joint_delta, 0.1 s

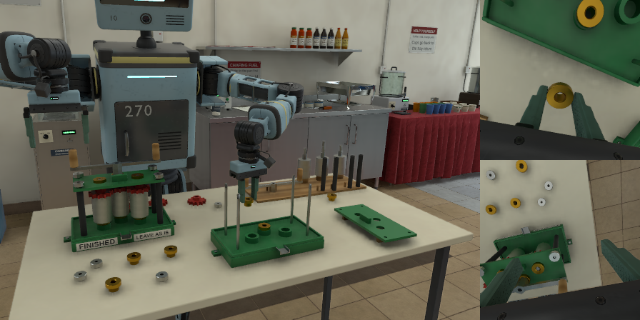R joints 117 55 -97 103 102 -96 48, 442 -303 327, 0 0 -100, -1 -100 0, 110. L joints 90 43 -99 101 -99 77 -111, 446 216 104, 0 0 -100, 16 -99 0, 35. Torso joints 512. Base. Camera 1473 -272 540, -88 39 -27, 40 91 1

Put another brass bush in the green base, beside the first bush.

R499500500500500500500500 L525480509403543513431465 B500500500
